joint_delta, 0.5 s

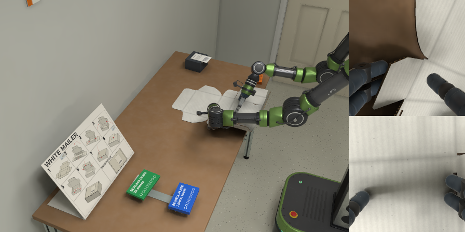R joints -12 12 82 36 -75 92, 591 -58 801, 27 -3 -96, 1 -100 4, 89, tips 0 -54 145, 12 53 147, -12 52 146. L joints 10 29 52 71 -75 83, 687 163 823, 21 -44 -87, 31 -81 49, 46, tips 0 33 145, 12 -31 147, -12 -31 147. Torso joints 646. Base. Camera 285 1591 2063, 30 -71 -63, -92 -39 0

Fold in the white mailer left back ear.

R496501488489505499502t500499500i500500500m500501500 L349486647240457563499t500500500i500500500m500500500 B500500500
